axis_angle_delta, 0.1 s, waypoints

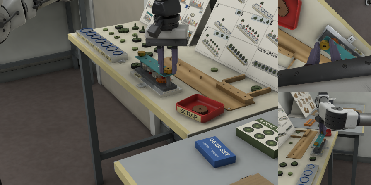R 708 -28 77, 0 0 -100, -93 38 0, 23. Camera 479 -1053 508, 13 89 -43, 98 -17 -6

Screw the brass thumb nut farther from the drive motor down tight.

position: 0.0 0.0 0.1; rotation: 0.00 0.00 -1.00 28.0; gripper: 1.5
